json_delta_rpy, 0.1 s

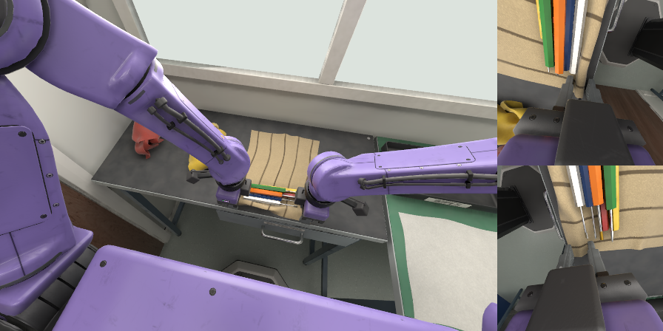R 332 -99 814, 0 0 -100, 100 -2 0, 29. L 329 101 814, 1 0 -100, -100 1 -1, 27. Base. Head 12 58. Camera 117 14 1358, 52 11 -85, 21 -98 0

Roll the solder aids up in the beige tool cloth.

{"right": {"position": {"x": 1.2, "y": -0.8, "z": 0.0}, "grip": 0.21}, "left": {"position": {"x": 0.9, "y": 0.2, "z": 0.0}, "grip": 0.20}}
